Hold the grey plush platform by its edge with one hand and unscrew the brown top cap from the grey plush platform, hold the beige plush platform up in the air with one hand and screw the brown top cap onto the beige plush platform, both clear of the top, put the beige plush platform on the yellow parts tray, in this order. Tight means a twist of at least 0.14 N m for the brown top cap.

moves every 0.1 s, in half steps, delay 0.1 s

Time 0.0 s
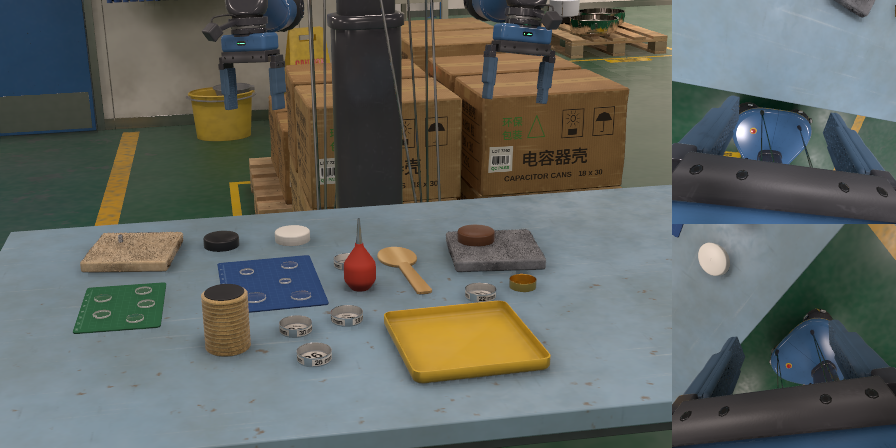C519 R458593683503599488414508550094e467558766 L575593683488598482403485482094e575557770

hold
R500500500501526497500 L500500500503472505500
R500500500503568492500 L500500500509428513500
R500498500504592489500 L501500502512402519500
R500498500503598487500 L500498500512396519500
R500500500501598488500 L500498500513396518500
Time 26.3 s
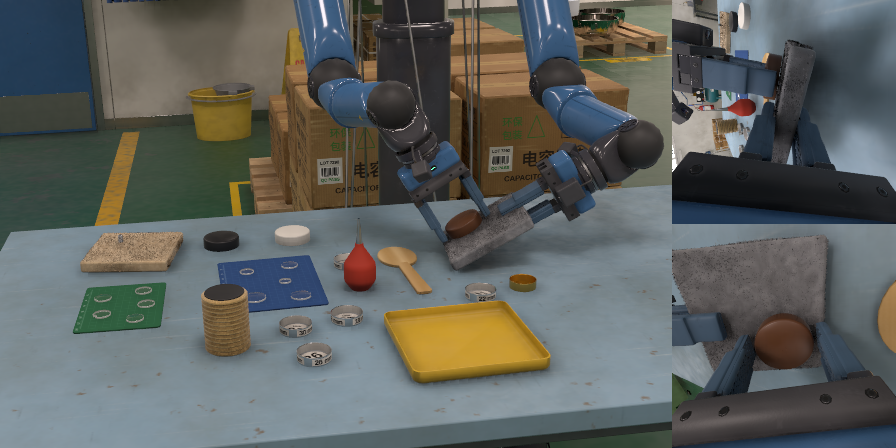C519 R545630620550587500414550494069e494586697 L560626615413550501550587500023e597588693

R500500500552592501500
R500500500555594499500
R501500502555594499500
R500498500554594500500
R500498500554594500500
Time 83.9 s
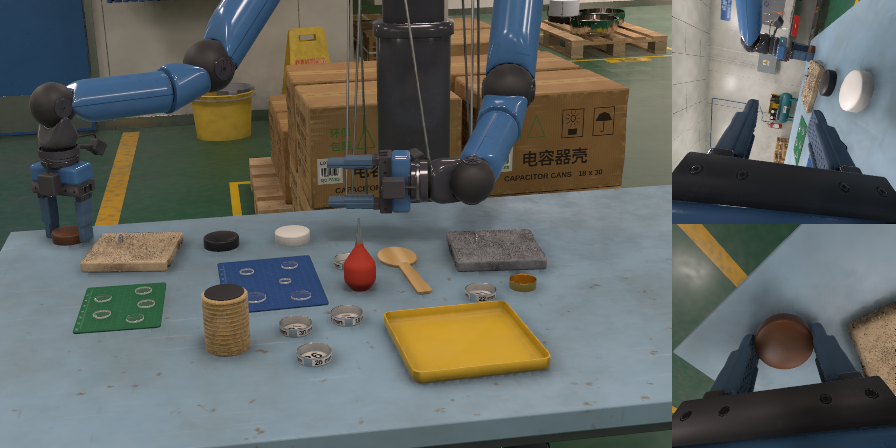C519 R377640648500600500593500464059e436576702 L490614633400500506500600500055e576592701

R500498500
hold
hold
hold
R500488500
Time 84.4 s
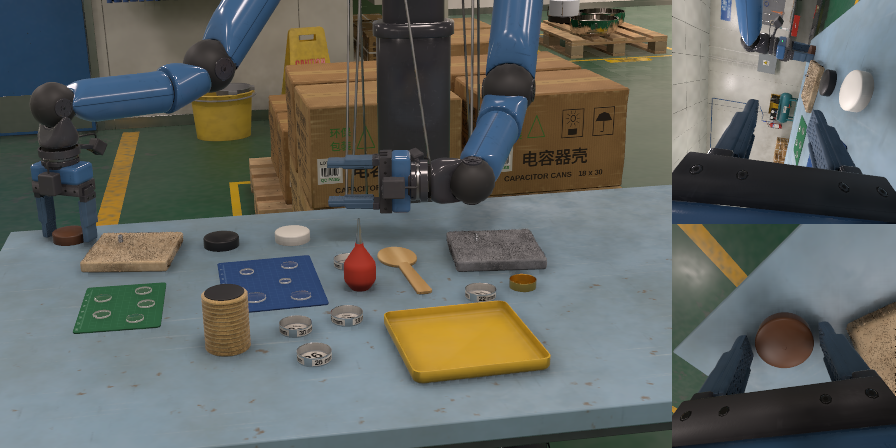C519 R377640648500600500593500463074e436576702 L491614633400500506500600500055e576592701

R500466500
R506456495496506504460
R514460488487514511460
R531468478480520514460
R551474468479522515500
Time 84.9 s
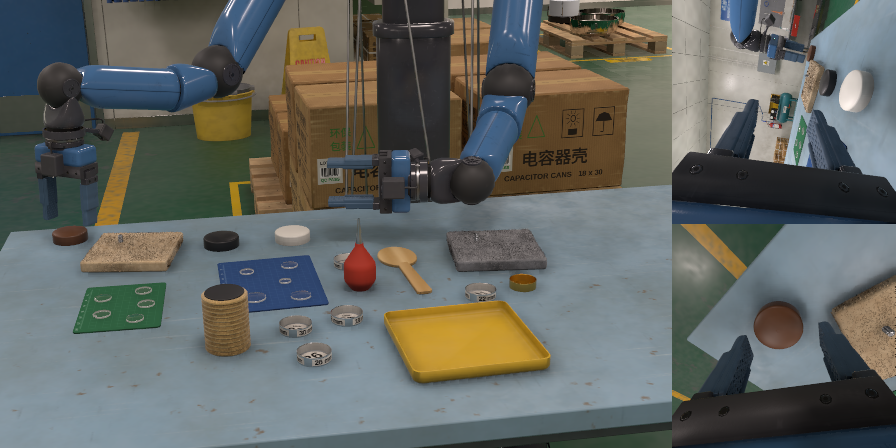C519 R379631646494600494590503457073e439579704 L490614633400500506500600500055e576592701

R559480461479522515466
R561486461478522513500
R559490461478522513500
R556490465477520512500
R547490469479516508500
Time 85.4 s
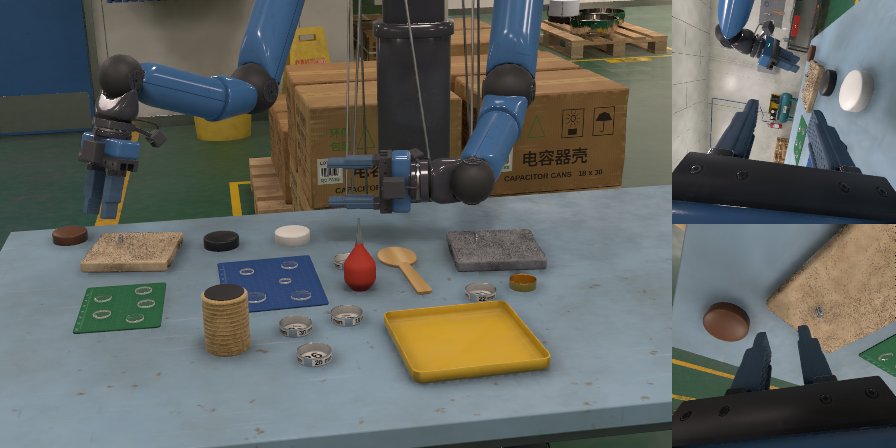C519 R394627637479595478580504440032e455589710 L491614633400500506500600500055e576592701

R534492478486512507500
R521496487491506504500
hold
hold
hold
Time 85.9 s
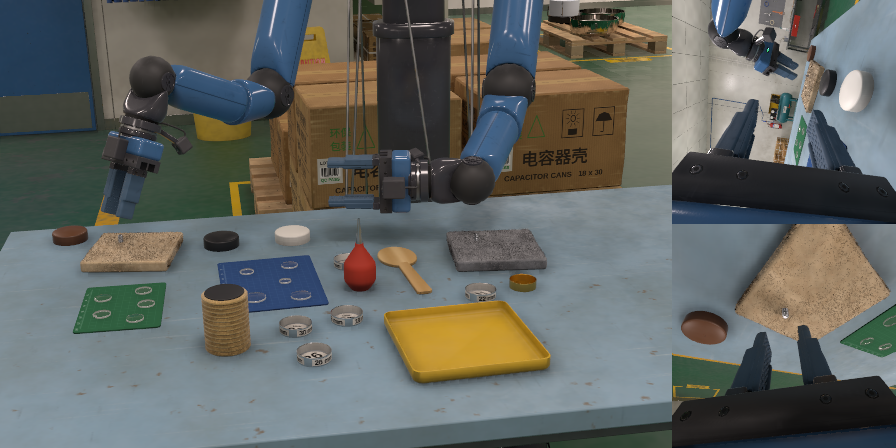C519 R402625631471591469573500432032e462593714 L491614633400500506500600500055e576592701

hold
R500510496
R499522489
R499530489
R498530492
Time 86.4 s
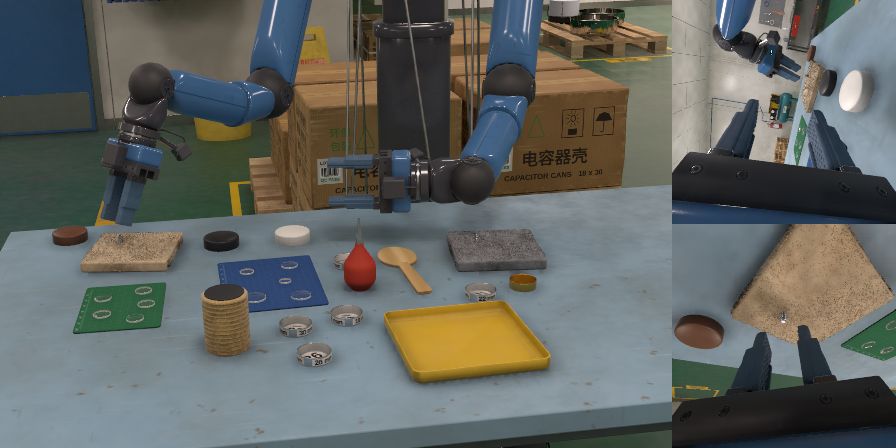C519 R402628630471591469574500432032e462592714 L491614633400500506500600500055e576592701

R498528496
R500524500
R501514502
hold
hold
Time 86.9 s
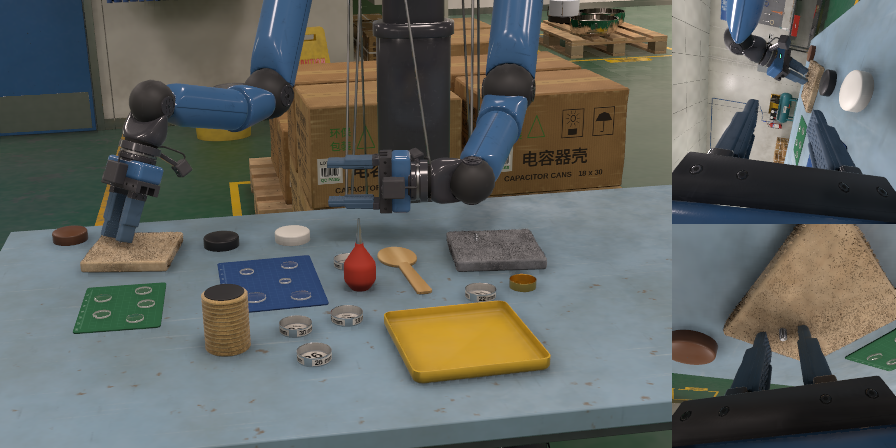C519 R402635629471591469574500432032e462593714 L491614633400500506500600500055e576592701

R500500500500500500468
hold
hold
hold
hold
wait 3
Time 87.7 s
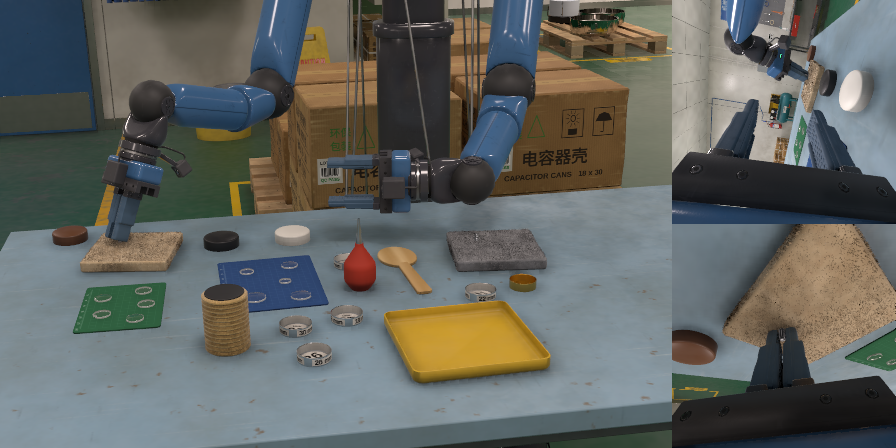C519 R402635629471591469574500432007e462593714 L491614633400500506500600500055e576592701

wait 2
R501478502500498500500
R504458500500496500500
R520452499502486499500
R539454503504472498500
R563458504501468497500
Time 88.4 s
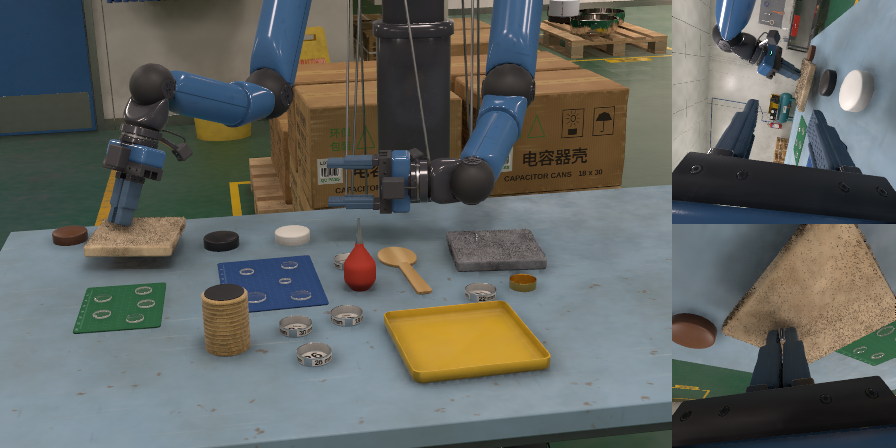C519 R405627629474591468579501439007e462592713 L490614633400500506500600500055e576592701

R579462505501466497500
R586466506502464499500
R589468504501464497500
R590470506499462498500
R589470507497462499500
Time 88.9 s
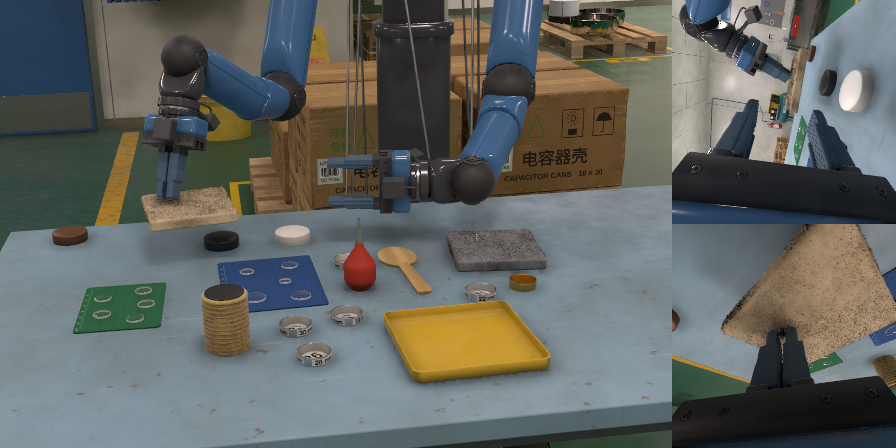C519 R427617631487592462595500468007e467595717 L491614633400500506500600500055e576592701

R588470505497462499500
R583470505497464499500
R565476505497472499500
R547484503497482499500
R523492502497490499500
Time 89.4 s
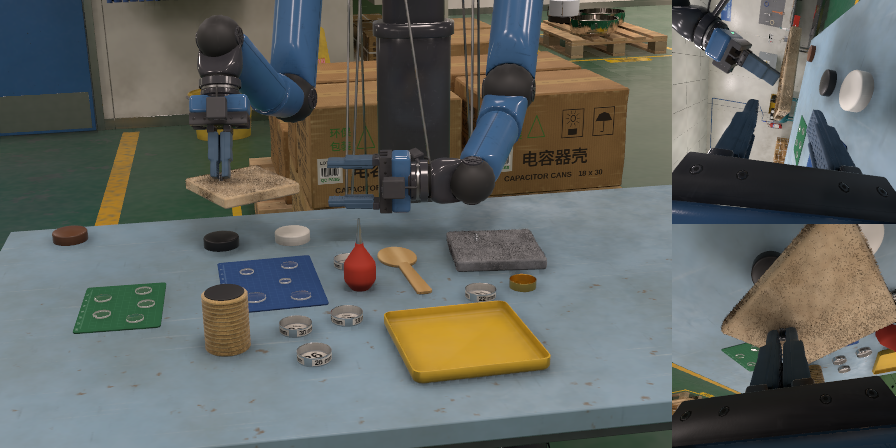C519 R446610632499591458600500497007e472596721 L491614633400500506500600500055e576592701

R507496501
hold
hold
L479498497498500501500
L457500495
L440500497498500501500
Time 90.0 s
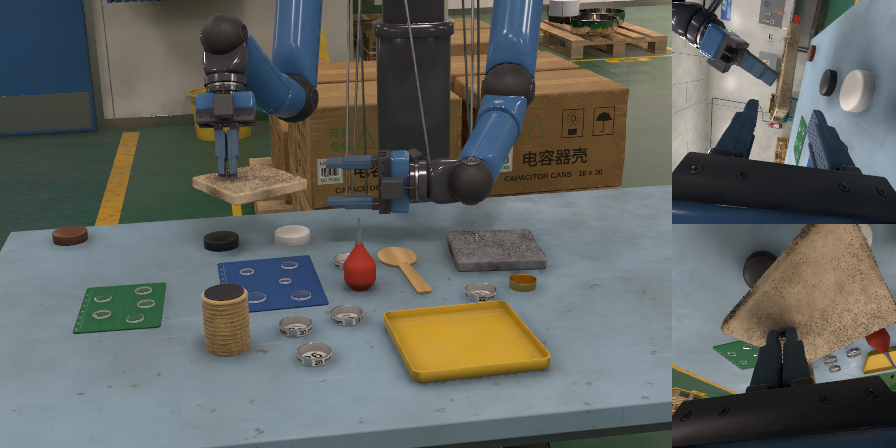C519 R450609633501591457600500502007e473597722 L489614633400500506500600500055e575591701

L430500499
L425498502
L428498505
L442498505
L457498504
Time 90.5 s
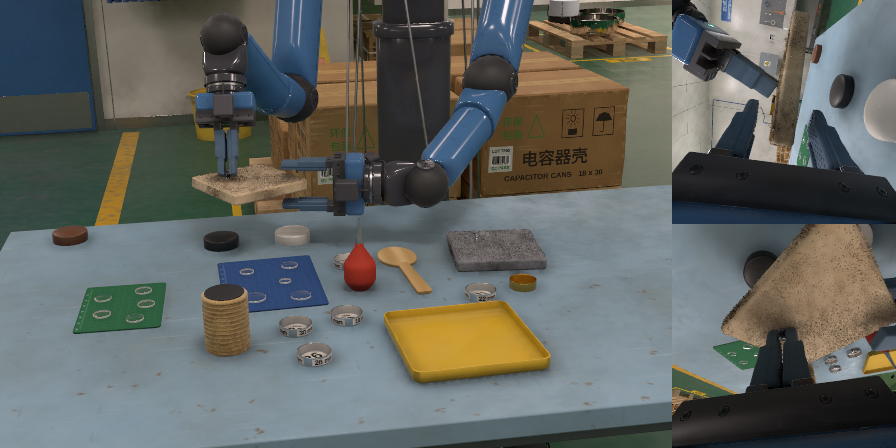C519 R449609632501591457600500502007e473597722 L470614632400499506499600499055e565586694

L479500502
hold
L501500502
L501498502500500500460
L501498502500500500460
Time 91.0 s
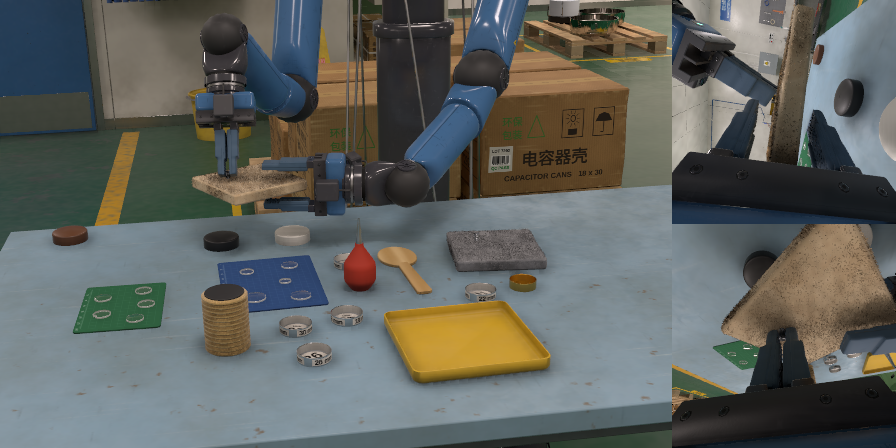C519 R449609632501591457600500502007e473597722 L464614633400499506499600499055e561583692

L500500500500500500460
L500500500500500500460
L500498500500500500463
hold
hold
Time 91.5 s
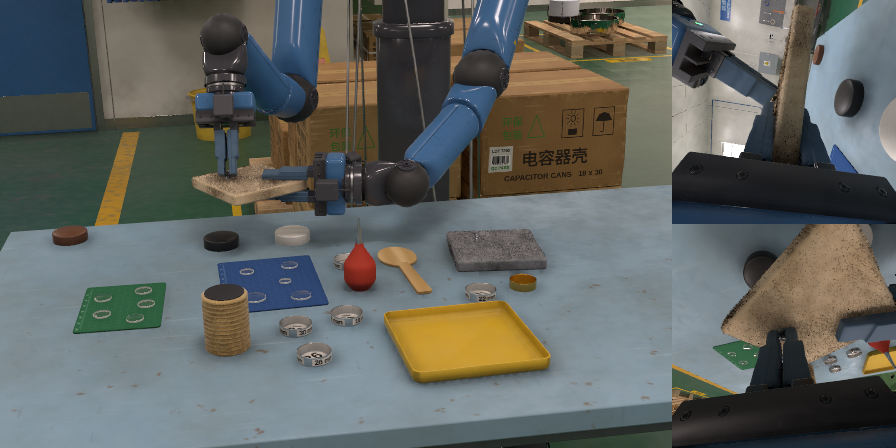C519 R449609632501591458600500502007e473597722 L464614633400499506499600499023e561583692

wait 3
R500498500500500500529
hold
R501498502
R501500502
hold
hold
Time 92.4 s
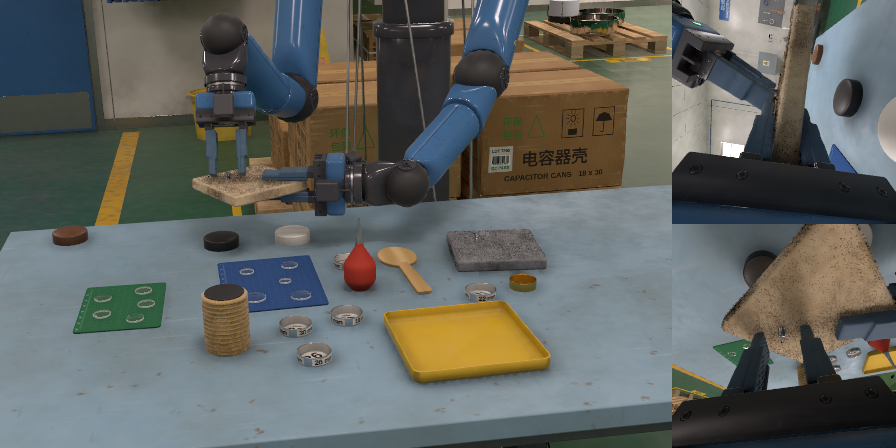C519 R449609632501591457600500502036e473597722 L464614633400500506500600499023e561583692

hold
hold
R498476501501498502540
R489456505503494505540
R457462513505488511540
R423480521508482516536
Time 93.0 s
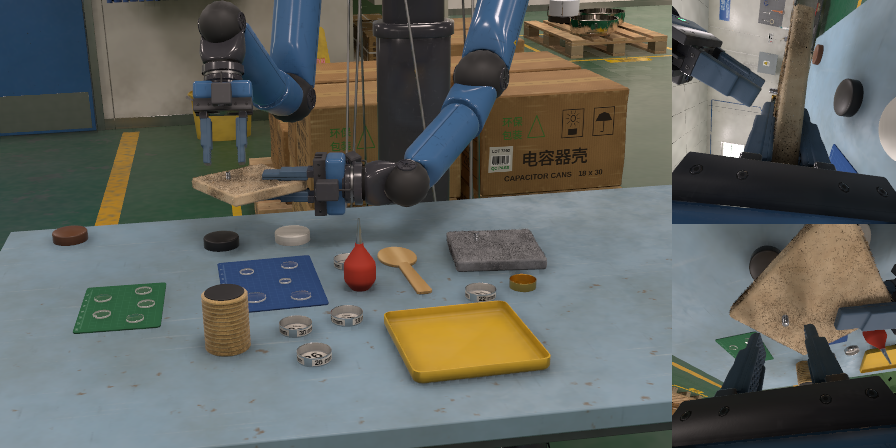C519 R447604633499591459600503505052e472596719 L464614633400500506500600499023e561583692

R405492525508480516500
R399498526508480516500
R397500527508480516500
R399500526508482516500 L500498500498500501500
R399500526509482518500 L500500496494498496500
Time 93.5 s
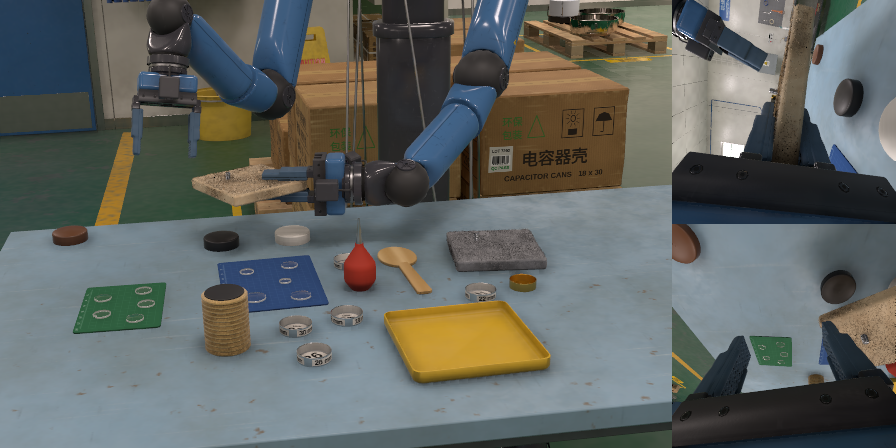C519 R423602639494593464596515523080e463593715 L464614633400500506500600499023e561583692

R400502528511480517500 L499502489487496493500
R402510527511478517500 L499506485481494489500
R405524525511478517500 L497508481477492485500
R415548523513478518500 L496508479473494482500
R429568520513476518500 L496506479473496482500
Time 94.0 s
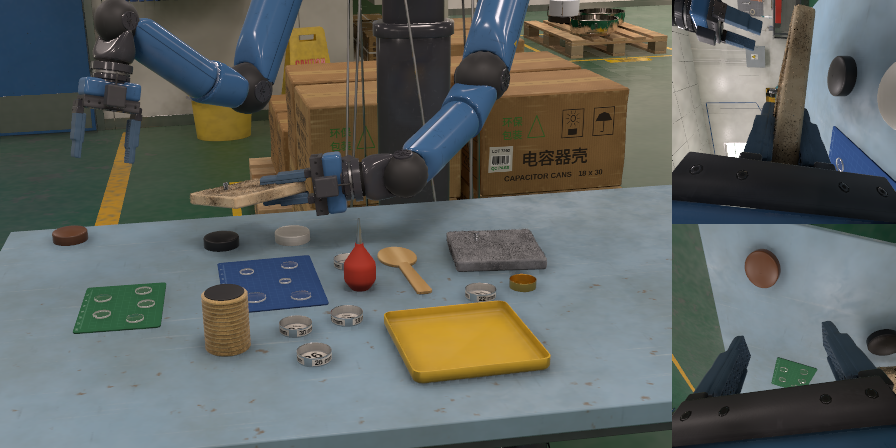C519 R393606647485595472585527546080e452589713 L463616629401512500511598483023e562584693

R447580515513478516500 L496506479476496483500
R462582513512482514500 L496506479477496485500
R475564508507486510500 L499504485480498488500
R487544504505490506500 L500502491488498490500
R495522503 L500500496
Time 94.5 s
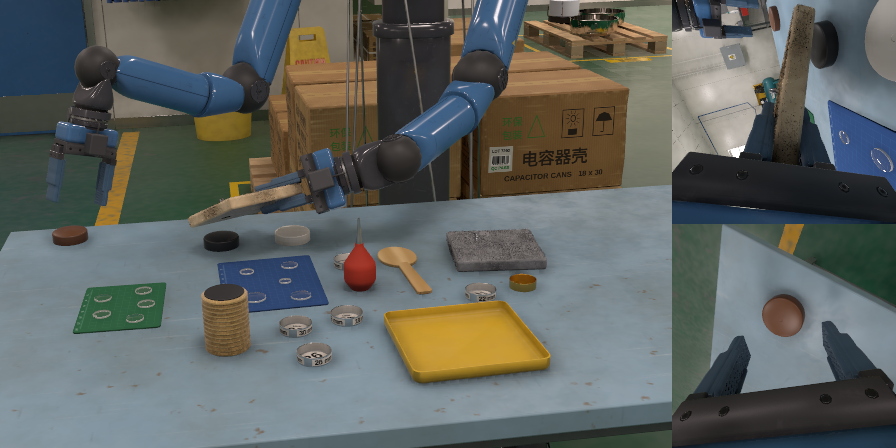C519 R381626650479595479571530563080e451590715 L462618624404526494527589463023e561584693

L502498499498500501500
hold
hold
L500498500500500500500
hold
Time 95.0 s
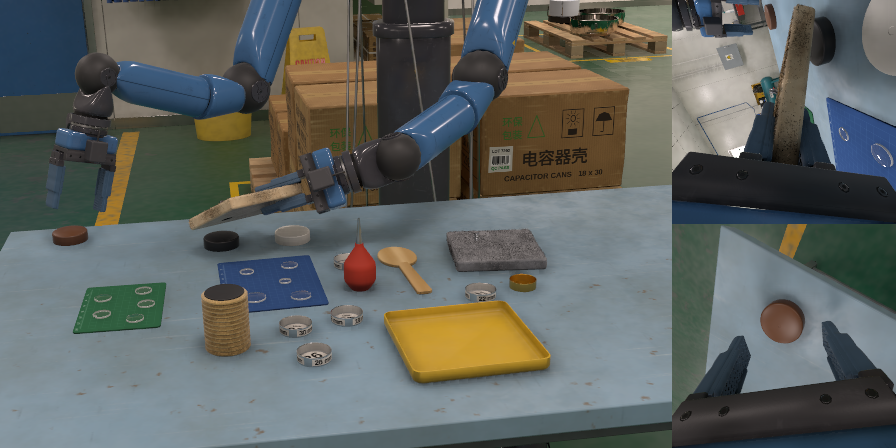C519 R380628650478595479570530564080e451590715 L463618623404527493528588462023e561584693

R497502499504500498500
R496508497507500492500
R495512494512500485500
R491518491519500479500
R488524490522500478500
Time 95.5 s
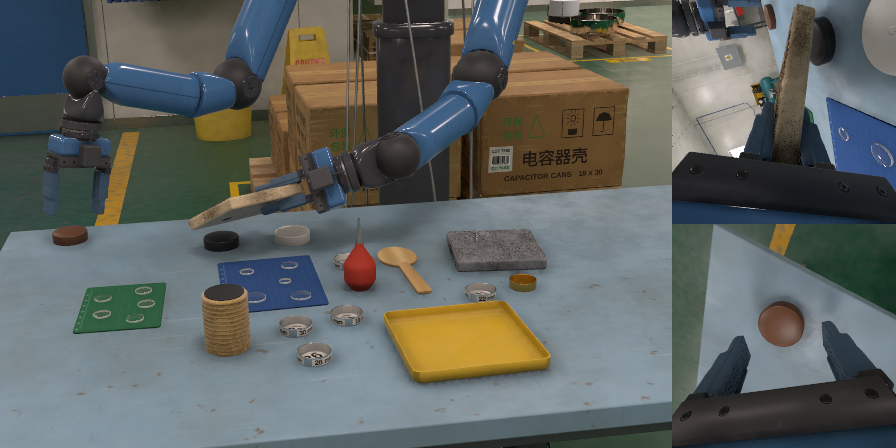C519 R379630650484597485572522566080e447587712 L462618623404528493528588462023e561584693

R489526492521500478500
R493528495514500484500
R499534498
R500528500
R501512502
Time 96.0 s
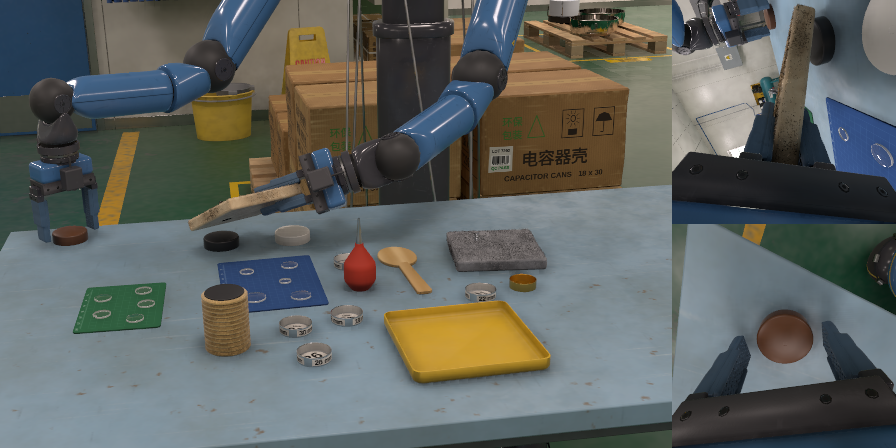C519 R377639648500600500574500567080e436576702 L462618623404528493528588462023e561584693

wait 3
R500498500500500500460
R500498500500500500460
R503498501500500500460
hold
R500500500
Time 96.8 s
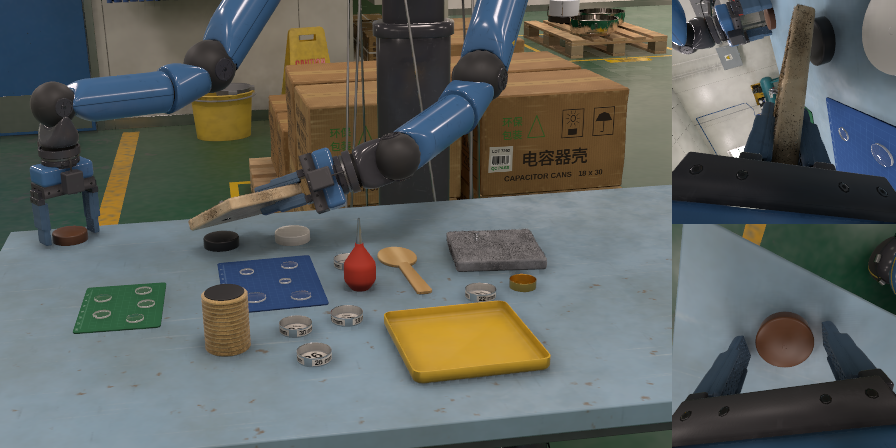C519 R377640648499600500574501567080e436576702 L462618623404528493528588462023e561584693

R500500500500500500460
R500498500500500500460
R501498502500500500490
R501498502500500500490
R500500500500500500490
hold
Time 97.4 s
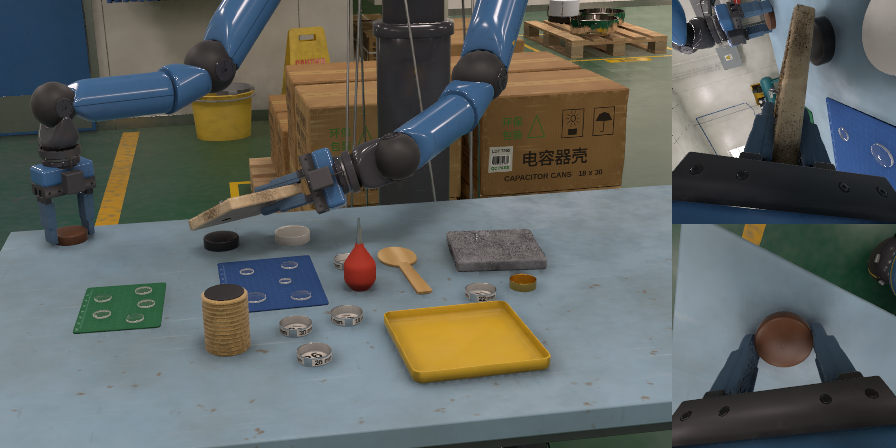C519 R377640648500600500574500567059e436576702 L462618623404528493528588462023e561584693

hold
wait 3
R504476500499496498500
R514452497496492496500
R547446487490488494500
R580450477487484491500
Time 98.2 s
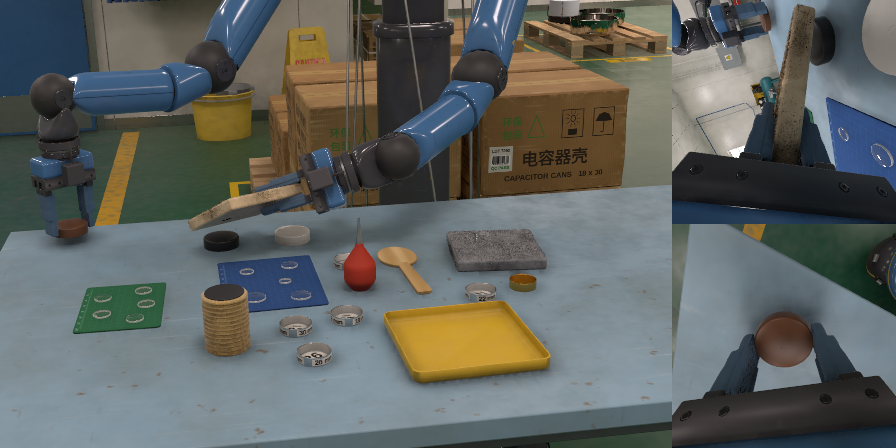C519 R378635647501600498572501570059e437577702 L462618623404528493528588462023e561584693

R598458473483480488500
R604462470483480488500
R605466469481480489500
R604466470481480489500
R604466470481480489500
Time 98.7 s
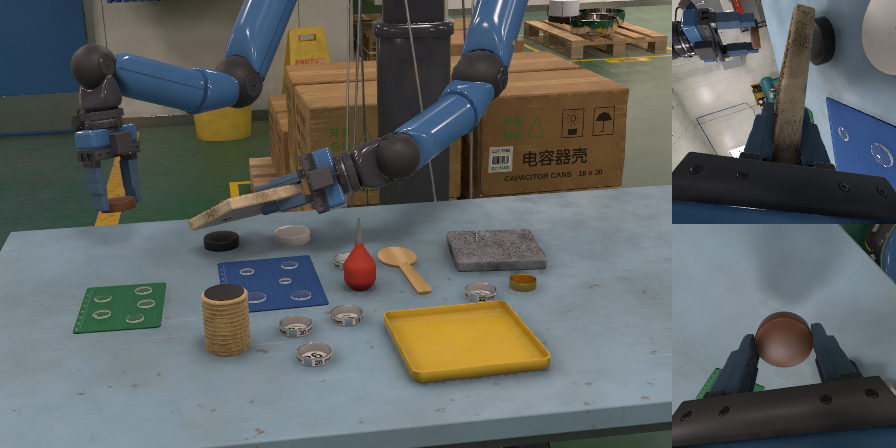C519 R404623640511598484559507581059e449586707 L463618623404528493528588462023e561584693

R605464469479480490500
R605464469480480492500
R604464470480480492500
R599472470479482493500
R586486470479484495500
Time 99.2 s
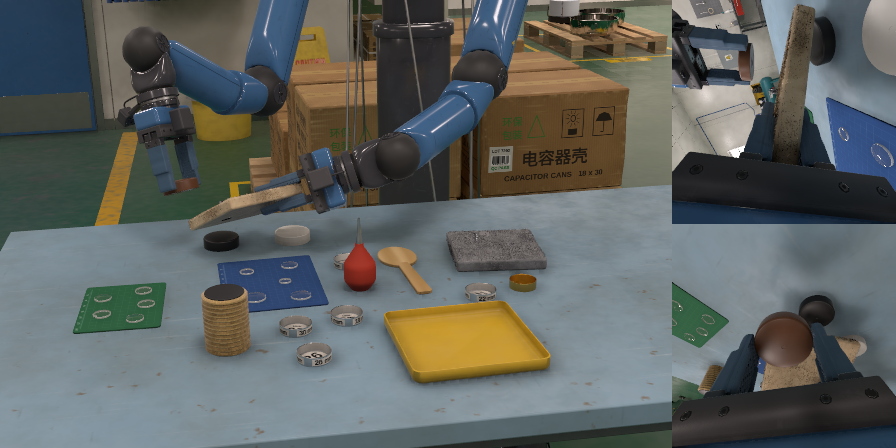C519 R433613632522593469543519588059e460591711 L462618623404528493528588462023e561584693

R555506477487488496500
R527520482
R509518491
hold
R500500500498500501500
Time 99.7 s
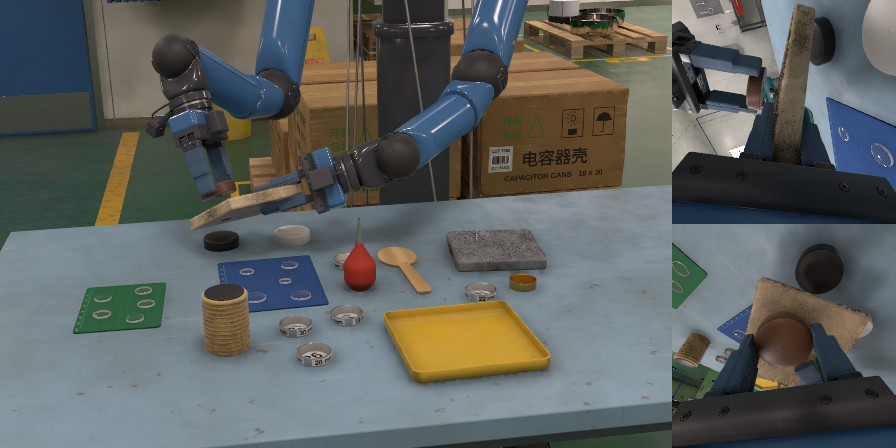C519 R446615626528588463536526589059e465593713 L462618623404528493528588462023e561584693

hold
R501498502
hold
R500502500
R503506496
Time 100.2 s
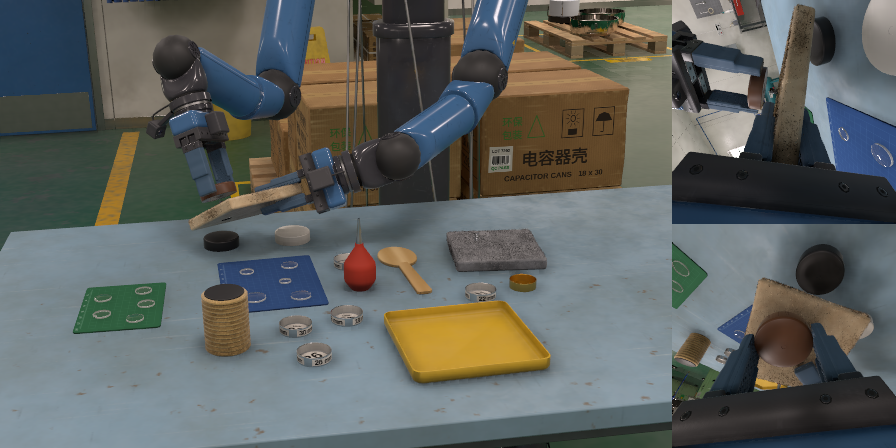C519 R446615626528588462536527589059e465593714 L462618623404528493528588462023e561584693

R503506496
R504506498
R504504498
R502504499
R501504497
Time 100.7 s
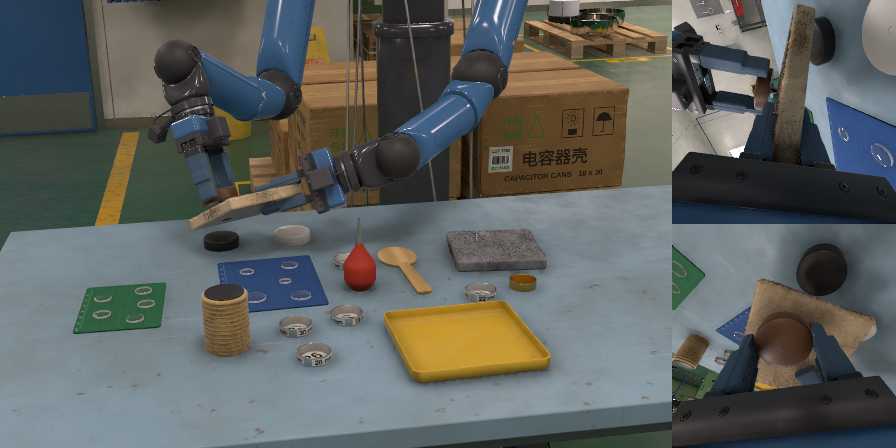C519 R447617625528588462536527589059e465593714 L462618623404528493528588462023e561584693

hold
R500502500500500500500
hold
hold
hold
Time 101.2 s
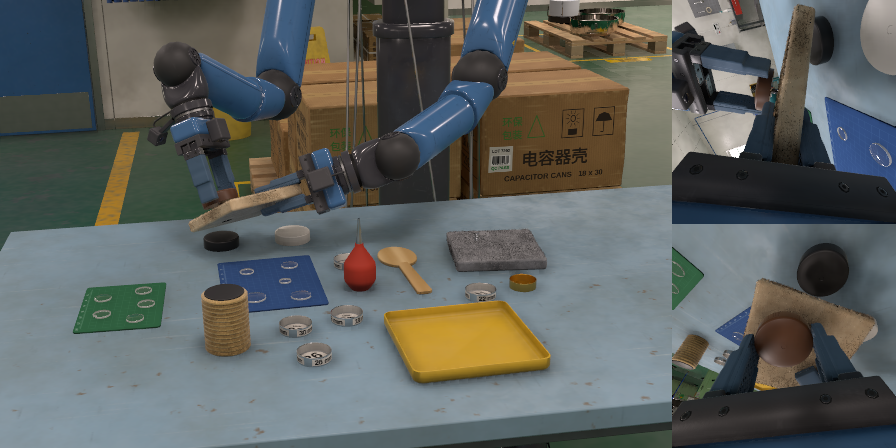C519 R447618625528588462536527589059e465593714 L462619623404528492529588462023e561584693

R502500499514540484500
R502500499526580467500
R500500500529594461500
R500502500529596461500
R500502500529594461500
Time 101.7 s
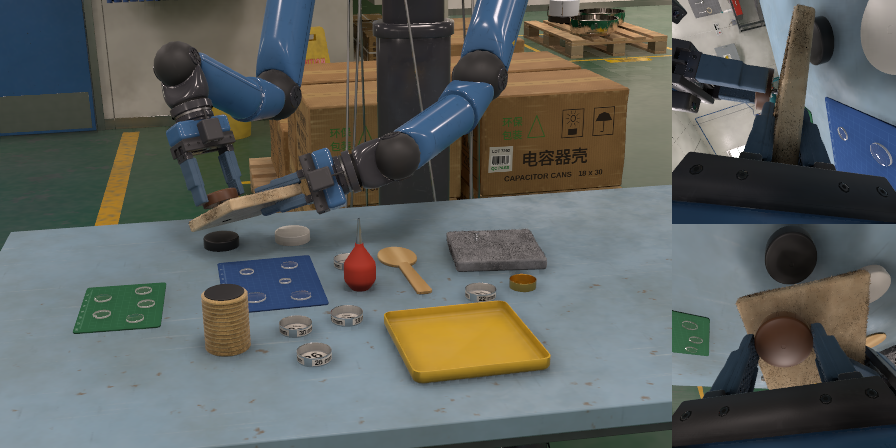C519 R447617625528588462582498556059e465593713 L462618623404528493529588462023e561584693

R502502499529594461500
R502500499529596461500
R502500499529596461500
R502502499529594461500
R503502501529594461500
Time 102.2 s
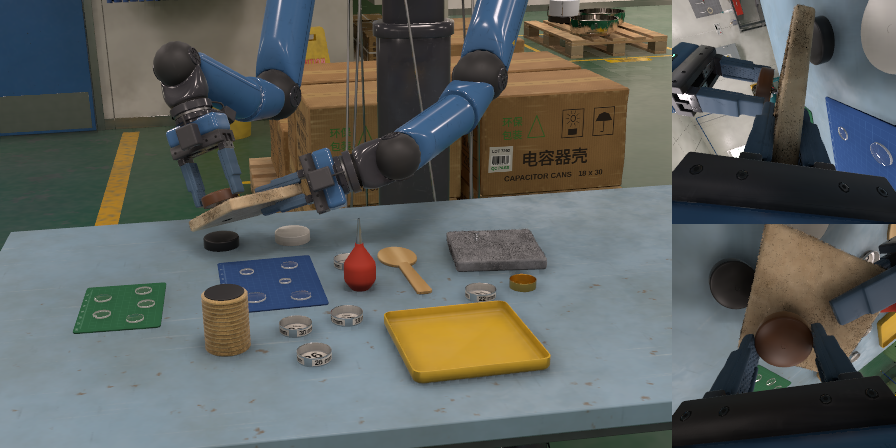C519 R447617625529588462585458467059e465593713 L463618623404528493529588462023e561584693

R501502502529596461500
R502502499529594461500
R502502499529594461500
R502500499531594460500
R503500501531594460500
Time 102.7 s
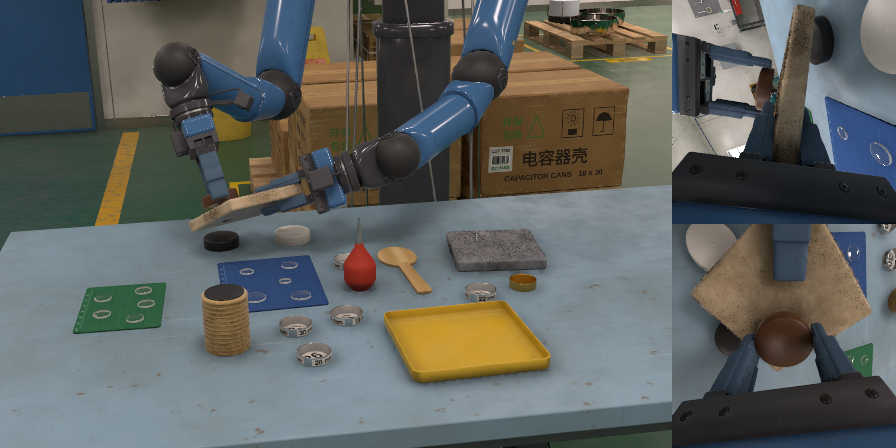C519 R447618625528588462506459409059e465593713 L463618623404528493529588462023e561584693

R503500501529594461500
R503502501529594461500
R502502499529594461500
R502500499529594461500
R502500499529596461500
